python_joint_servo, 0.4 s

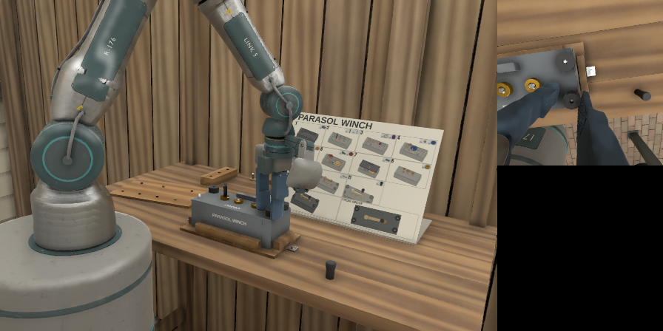R joints 29 19 126 0 35 163, 401 -203 96, 1 0 -100, -20 -98 0, 36. Torso joints 169. Base. Camera -322 -802 465, 70 66 -27, 70 -72 4
arm.servo_j([0.503, 0.327, 2.192, 0.003, 0.614, 2.841])
arm.gripper.move(0.036)
torso.move(0.169)
base.move(0.000, 0.000, 0.000)

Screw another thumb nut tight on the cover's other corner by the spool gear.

arm.servo_j([0.501, 0.329, 2.187, -0.012, 0.611, 2.675])
